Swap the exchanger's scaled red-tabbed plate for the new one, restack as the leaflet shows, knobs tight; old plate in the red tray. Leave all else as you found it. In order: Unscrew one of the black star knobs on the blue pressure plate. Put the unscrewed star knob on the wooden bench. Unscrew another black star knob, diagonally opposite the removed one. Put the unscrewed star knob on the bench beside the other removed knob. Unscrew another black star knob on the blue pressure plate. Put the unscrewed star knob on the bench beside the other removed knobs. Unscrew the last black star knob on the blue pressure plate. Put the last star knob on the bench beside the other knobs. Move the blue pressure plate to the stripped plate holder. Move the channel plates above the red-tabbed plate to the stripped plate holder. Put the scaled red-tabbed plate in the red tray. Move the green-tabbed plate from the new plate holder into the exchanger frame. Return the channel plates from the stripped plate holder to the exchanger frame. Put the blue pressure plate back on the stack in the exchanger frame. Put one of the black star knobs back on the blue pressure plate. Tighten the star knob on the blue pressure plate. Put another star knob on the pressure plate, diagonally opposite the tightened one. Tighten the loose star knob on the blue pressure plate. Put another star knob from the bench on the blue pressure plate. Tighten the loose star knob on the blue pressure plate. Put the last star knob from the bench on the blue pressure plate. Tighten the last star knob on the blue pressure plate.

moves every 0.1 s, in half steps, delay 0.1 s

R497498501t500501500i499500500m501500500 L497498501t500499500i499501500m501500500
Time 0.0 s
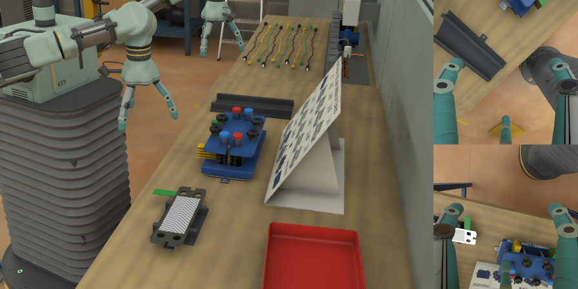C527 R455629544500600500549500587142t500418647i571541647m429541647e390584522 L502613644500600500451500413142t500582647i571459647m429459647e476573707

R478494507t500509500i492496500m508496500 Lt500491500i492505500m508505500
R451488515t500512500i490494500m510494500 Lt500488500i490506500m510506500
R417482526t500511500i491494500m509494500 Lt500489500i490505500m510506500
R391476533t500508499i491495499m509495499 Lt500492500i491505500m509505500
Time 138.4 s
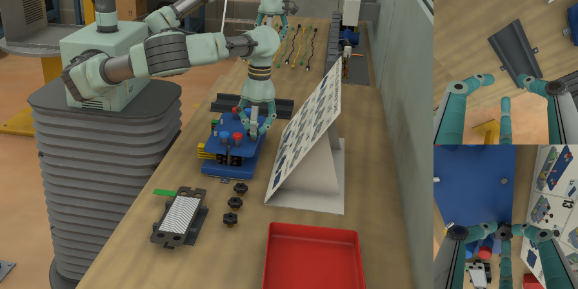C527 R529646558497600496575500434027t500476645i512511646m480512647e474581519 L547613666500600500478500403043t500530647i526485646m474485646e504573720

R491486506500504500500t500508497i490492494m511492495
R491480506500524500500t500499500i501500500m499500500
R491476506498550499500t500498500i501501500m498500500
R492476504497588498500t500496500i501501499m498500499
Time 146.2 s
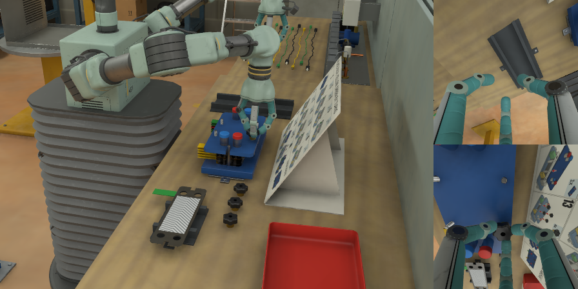C527 R529646558497600496575500434027t500476645i513511645m481512646e474580519 L547613666500600500478500403043t500530647i526485646m474485646e504573720

R493492507t500516493i482486487m519486488
R491488506t500499500i499500500m501500500
R491482506500514500500t500498500i501500500m499500500
R492478504500536500500t500497500i502500500m498500500
R495478504498570499500t500496500i502500499m498500499
R496486502497604498500t500499500
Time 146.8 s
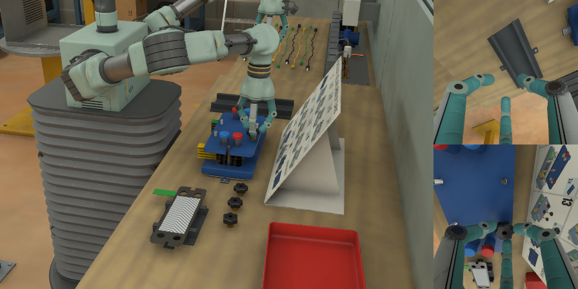C527 R528644559496600496571500429033t500474645i516514646m478515647e473579519 L547613666500600500478500403043t500530647i526485646m474485646e504573720

R499494502493630496500t500502500i502500500m498501500
R498498499494644494500t500501501i508502501m497501500
R498498499494648494500t500499501i508502501
R498498499494648494500t500497501i507501500m498500500
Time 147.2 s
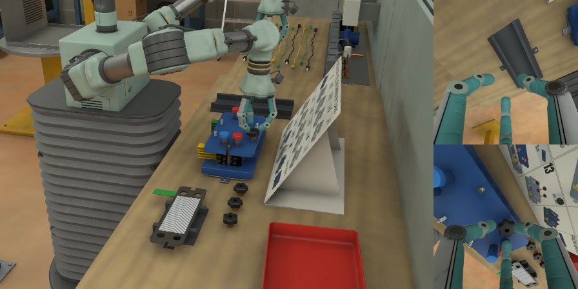C527 R528642559496600496504497400037t500473645i520514646m476515646e473580519 L547613666500600500478500403043t500530647i526485646m474485646e505573719

R497498501494648494500i504500500
R497498501493648496500t500498501m499500500
R497498501493650496500e508524496
R497498501494648494500
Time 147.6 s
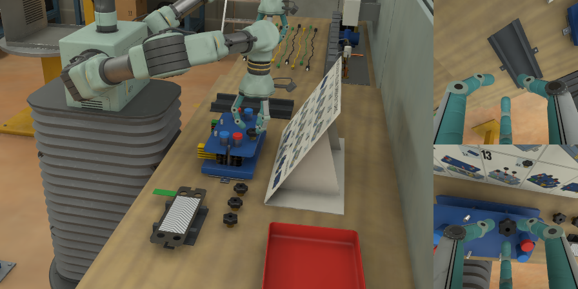C527 R528642559496600496429495430043t500470646i525515646m475515646e474582518 L547613666500600500478500403043t500530647i526485646m474485646e505573719

R497498501494650494500
R497498501494648494500
R497496501494648494500
R497498498493648496500
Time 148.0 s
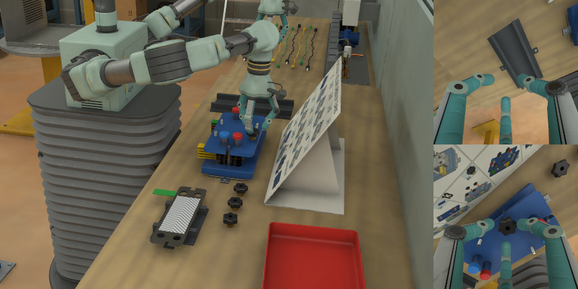C527 R528642559496600496400497507044t500470647i525515646m474515646e475586517 L547613666500600500478500403043t500530647i526485646m474485646e505573719

R498498499494648494500
R498498499494650494500
R497498501494648494500
R496498499495648497500
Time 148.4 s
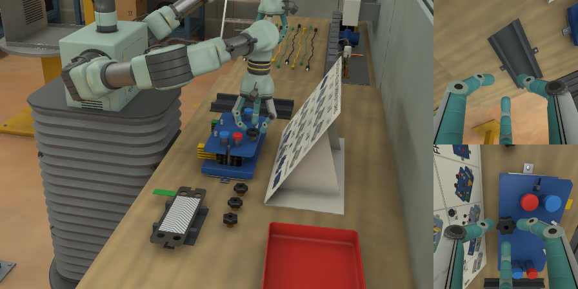C527 R528642559497600496438501579044t500470647i525515646m474515646e476588516 L547613666500600500478500403043t500530647i526485646m474485646e505573719

R497498501496648495500
R497498501494650494500
R497500501494650494500
R497502501493648496500
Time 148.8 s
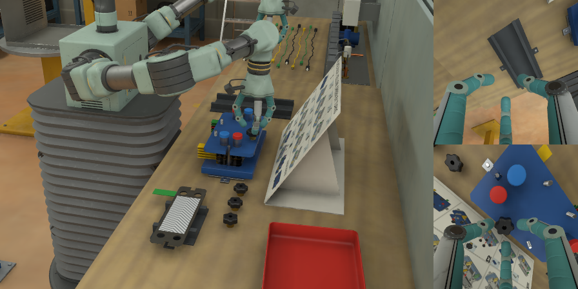C527 R528642559496600497517504598044t500470647i525515646m474515646e476592516 L547613666500600500478500403043t500530647i526485646m474485646e505573719

R497508501495648497500
R498514499493648496500
R498514499496624495500
R498510499498578496500
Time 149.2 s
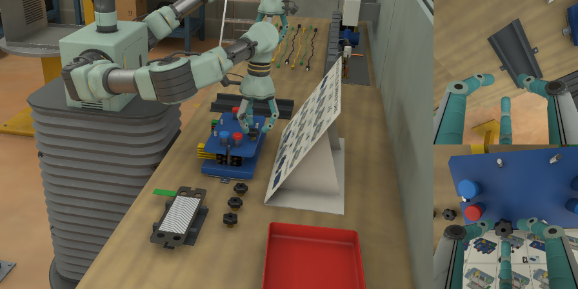C527 R528644559496600496584506553044t500470647i525515646m474515646e478597515 L547613666500600500478500403043t500530647i526485646m474485646e505573719

R497502501499536497500
hold
R497498501
hold
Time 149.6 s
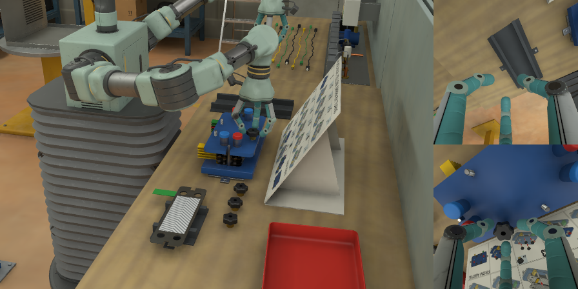C527 R528645559496600497595505531044t500470647i525515646m474515646e478598515 L547613666500600500478500403043t500530647i526485646m474485646e505573719

Rt500504500i497498500m503498500
Rt500505500m504497500
Rt500505500i497498500
R497498501499498502500t500501500i497498500m504498500
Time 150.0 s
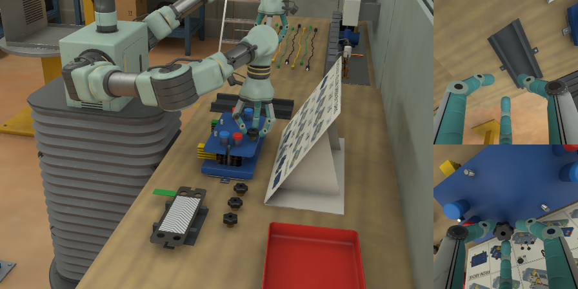C527 R528645559496600497595505531037t500473647i523513646m477513646e478599515 L547613666500600500478500403043t500530647i526485646m474485646e505573719

Ri497498500m504498500
Ri497498501m499500500
R497498501500496500500i496498501m499500500
R497498501502476501500i496498500
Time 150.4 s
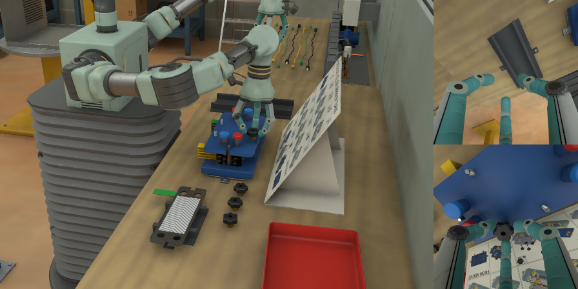C527 R528645559495600496595506532035t500473647i519511647m477513647e478598516 L547613666500600500478500403043t500530647i526485646m474485646e505573719

R497496501502450501500i495497500
R498496499503412502500i495497500
R498496499505384503500t500506498i493495497m507496497
R498498499507364504500t500517494i483488489m519489491
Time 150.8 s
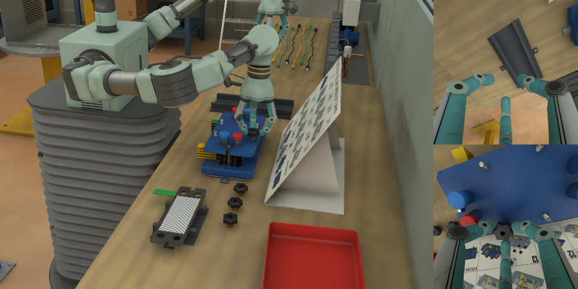C527 R528645559496600496575506566032t500472647i516510648m478513646e478596516 L547613667500600500478500403043t500530647i526485646m474485646e505573719

R499498497507354504500t500527487i472482478m529483482
R499496497507352504500t500534481i465479469m534480474
R501496498507350504500t500535479i464479467m534479473
R503496499507352504500t500534480i463479467m531477474
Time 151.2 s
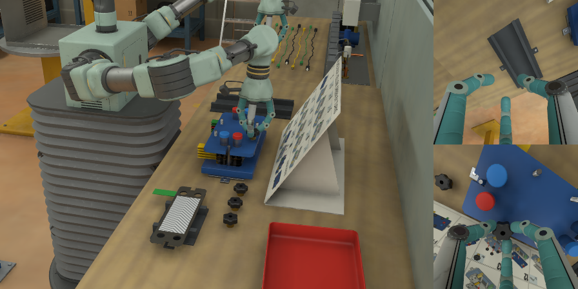C527 R527645559495600496503504600027t500475646i516509647m484513645e476592516 L547613666500600500478500403043t500530647i526485646m474485646e505573719

R504494501507350504500
R504494501507350504500t500532481i463478466
R506494502508350503500
R507494504508350503500t500532482m529474475
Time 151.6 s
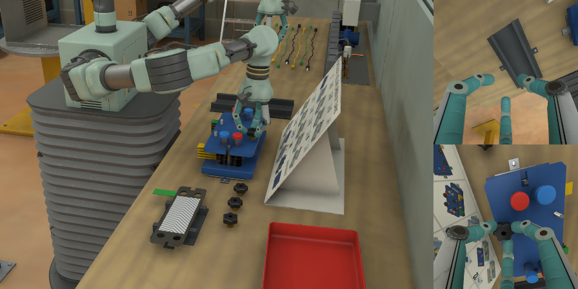C527 R527645558495600496428499569027t500476645i517509647m485514644e475588516 L547613666500600500478500403043t500530647i526485646m474485646e505573719

R506494506508350503500
R504494508507350504500
R504494508507350504500m528472474
R503494509507350504500
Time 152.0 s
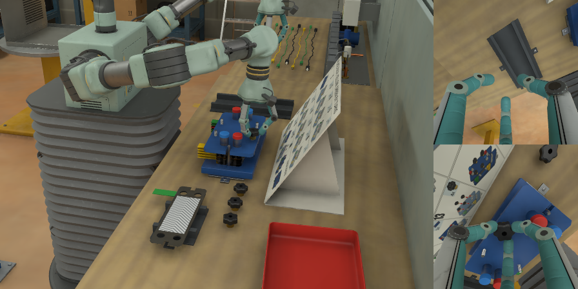C527 R527645558496600496400495493027t500477645i517510647m484515645e475586517 L547613666500600500478500403043t500530647i526485646m474485646e505573719

R502494511507350504500
R502494511507350504500i462477465m529470473
R501494513506350506500
R499494512507350507500
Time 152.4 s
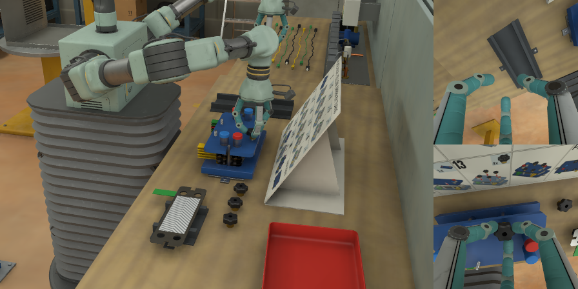C527 R528645557496600496439495421027t500477645i515512647m483515646e474583517 L547613666500600500478500403043t500530647i526485646m474485646e505573719

R498494513506350506500
R497494512507350507500
R497494512506350506500
R495494511506350506500i465475466m532471470
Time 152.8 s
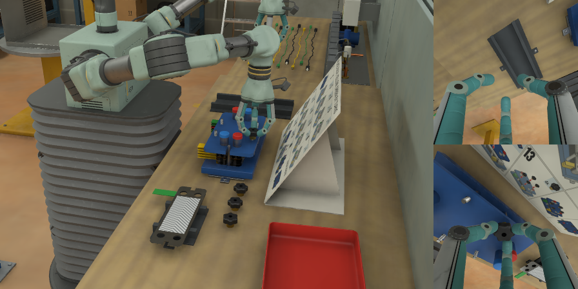C527 R529645558496600496518497402027t500477645i514512646m481514646e474581518 L547613666500600500478500403043t500530647i526485646m474485646e505573720

R493494510506358506500
R493494507504398505500
R493494507503442502500t501530483i467475468
R494494506502480501500
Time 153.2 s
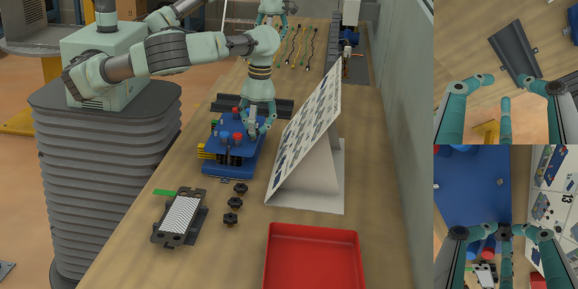C527 R529645559496600496573500432027t500477645i513512645m480513646e474580519 L547613666500600500478500403043t500530647i526485646m474485646e504573720

R492494504
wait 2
R492490504t500516493i481485487m520485488
R492484504500506500500t500499500i499500500m501500500
R492480504500524500500t500498500i501501500m499500500
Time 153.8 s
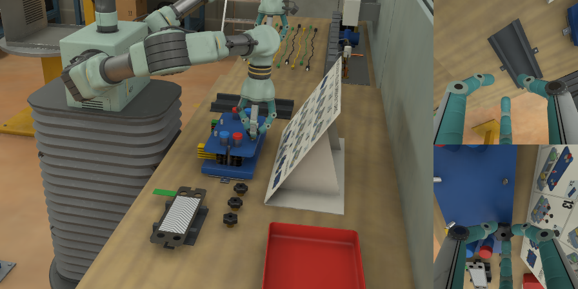C527 R529645559496600496575500434029t500476645i514513646m479514647e474580519 L547613666500600500478500403043t500530647i526485646m474485646e504573720

R493476503498550499500t500497500i502501500m498500500
R493480503498588496500t500497500i502500499m497500499
R497488501496620495500i502500499
R498496499496640495500t500499500i506502500m497501500
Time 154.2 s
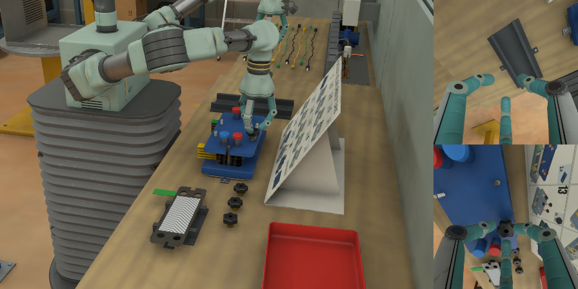C527 R528642559496600496543498410035t500473645i516514646m477515646e473579519 L547613667500600500478500403043t500530647i526485646m474485646e505573720

R498498499496646495500t500499500i508502500
R498498499496648495500t500499501i507501501
R497496501496648492500t500498501i505500501m499500500
R497496501497648493500
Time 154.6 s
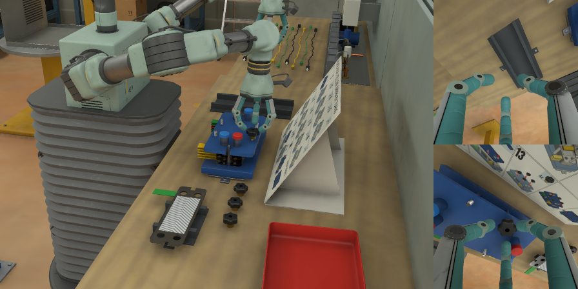C527 R528642559496600497463496407042t500471646i524515646m475515647e473581518 L547613666500600500478500403043t500530647i526485646m474485646e505573719

R497498501496648495500i502500500
R498498499498648496500
R498498499496648495500i501500500
R498498499496650495500
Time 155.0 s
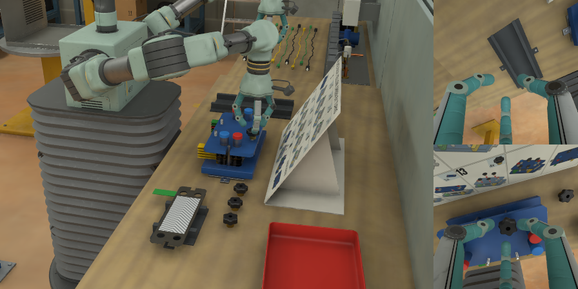C527 R528642559497600498406497465043t500471646i526515647m474515647e474583517 L547613666500600500478500403043t500530647i526485646m474485646e505573719

R496498499496650495500
R496498499498650496500
R497498501498648496500e508524496
R497496501499648497500
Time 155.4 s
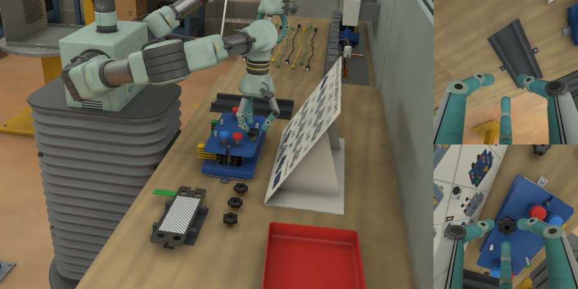C527 R528642559498600498412499547044t500471646i526515647m474515647e474585516 L547613666500600500478500403043t500530647i526485646m474485646e505573719

R497498501499648497500
R497498501499648497500
R497498501498648496500
R497498501498648496500
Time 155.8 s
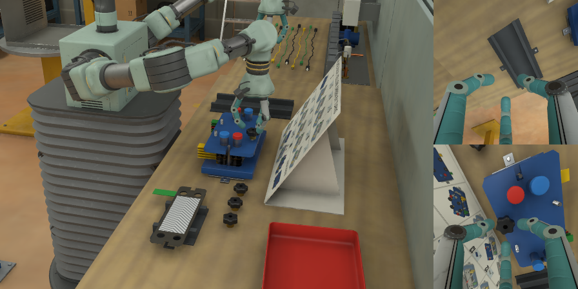C527 R528642559498600499475501597044t500470646i526515647m474515647e474589515 L547613666500600500478500403043t500530647i526485646m474485646e505573719

R498498499499650497500
R498500499499650497500
R498504499501650498500
R497510501501648498500
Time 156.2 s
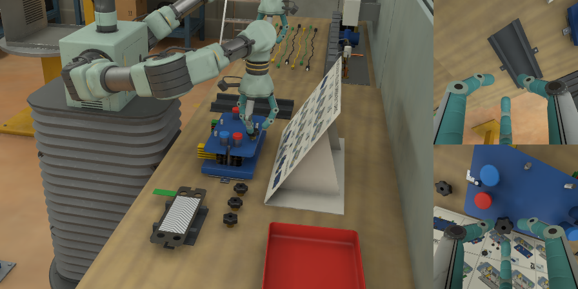C527 R528642559499600499556501583044t500470646i526515647m474515647e475593514 L547613666500600500478500403043t500530647i526485646m474485646e505573719

R496516499501640498500
R497512501501602498500
hold
R497500501500520500500
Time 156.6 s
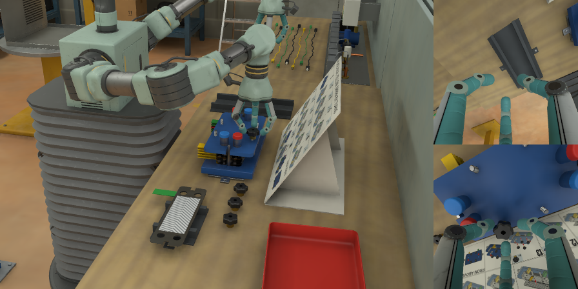C527 R528645559500600500594500533044t500470646i526515647m474515647e476598513 L547613666500600500478500403043t500530647i526485646m474485646e505573719

hold
hold
hold
Rt500504500i496497500m504497500
hold
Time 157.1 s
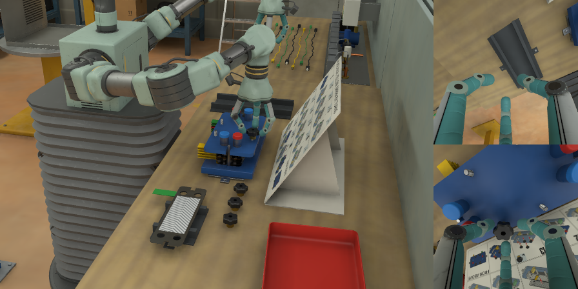C527 R528645559500600500595500531042t500471646i525515647m475515647e476598513 L547613666500600500478500403043t500530647i526485646m474485646e505573719

Rt500504500i496497500
Rt500499500i495497500m504498500
Rt500499500i495498500m501500500
R498498499499496497500i495498500
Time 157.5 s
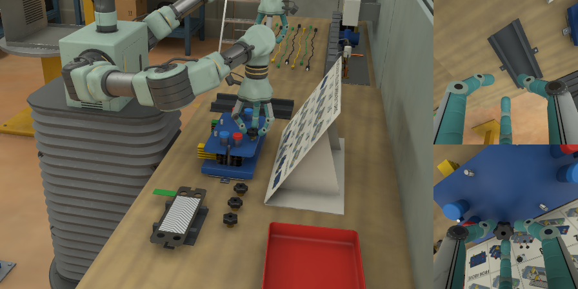C527 R528645559500600500595500532035t500472647i520511647m478513647e476598513 L547613666500600500478500403043t500530647i526485646m474485646e505573719

R497498501498476499500i495497500
R497498501500450500500i495497500
R497496501500414500500t500506498i493496497m507496497
R498496499500386500500t500514495i484490490m518490492
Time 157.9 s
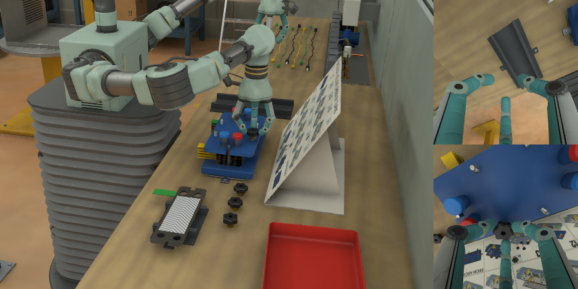C527 R528645559500600500586500552032t500472647i516510647m478512647e476597513 L547613667500600500478500403043t500530647i526485646m474485646e505573719

R498496499500368500500t500517493i482488487m520488489
R498496499500360500500t500520491i479486485m522487487
R499496497500358500500t500523489i476484482m525485484
R501496498500356500500t500526487i472482479m527483482
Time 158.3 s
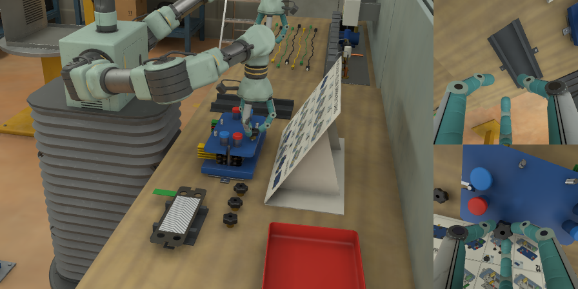C527 R527645559499600500527501596028t500474646i515510646m482512645e475593513 L547613667500600500478500403043t500530647i526485646m474485646e505573719

R504494498501356498500t500528485i469480475m530480478
R506494499501356498500t500531483i466479471m532478475
R506494499501356498500t500532481i465478468m533478473
R506494502499356497500t500532482m532477473
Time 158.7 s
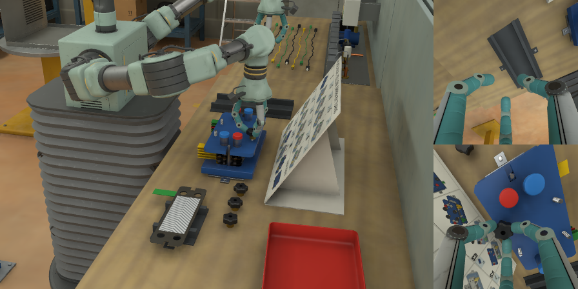C527 R527645559499600500449500586027t500475645i515510646m484513645e474590514 L547613666500600500478500403043t500530647i526485646m474485646e505573719

R508494503499356497500m532476473
R507494504499356497500
R508494506501356498500
R507494507501354498500
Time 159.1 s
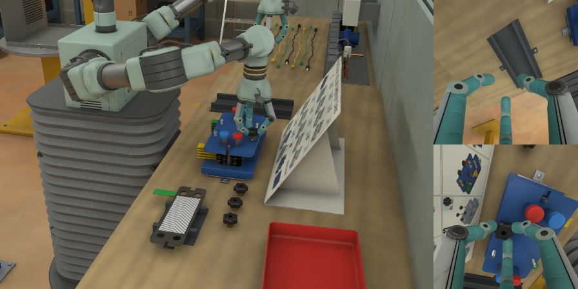C527 R527645558499600499405500533027t500475645i516510646m484513645e473588514 L547613666500600500478500403043t500530647i526485646m474485646e505573719

R506494509501354498500
R505494511501354498500t500530483m531473473
R505494511501356498500
R504494512501356498500
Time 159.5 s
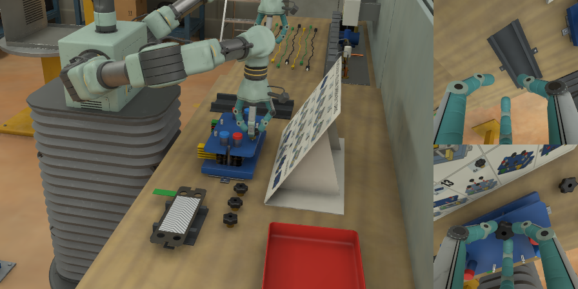C527 R527645557499600499411499454027t500476645i515511646m484514645e472585514 L547613666500600500478500403043t500530647i526485646m474485646e505573719

R503494514501356498500
R501494513500354500500
R500494514500354500500
R498494513500356500500
